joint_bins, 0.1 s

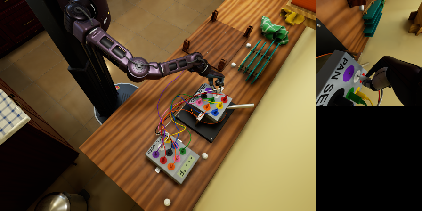R joints 64 31 -72 65 16 -54 5, 698 -251 165, 33 -69 -65, 88 48 -6, 1, tips 13 30 104, 13 49 106, 5 38 54, -9 36 48, -18 35 43. Torso joints 800. Base. Camera 476 -764 942, -7 46 -89, 99 12 -2

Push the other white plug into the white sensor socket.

127 128 128 128 127 128 128 0 128 128 128 128 128 128 128 128 128 128 128 128 128 128 128 128 128 128 128
